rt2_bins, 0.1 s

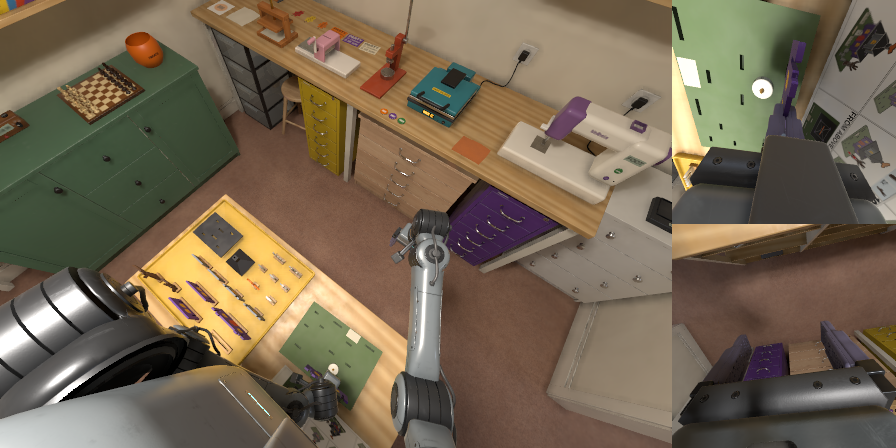R 531 11 311, 0 0 -100, 0 100 0, 94. L 72 -29 109, 0 0 -100, -100 -7 0, 5. Base. Head 39 66. Camera 206 37 1055, 32 26 -91, 63 -78 0

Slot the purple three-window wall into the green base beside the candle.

0 128 128 128 128 128 128 0 128 128 127 128 128 128 255 128 128 128 128 128
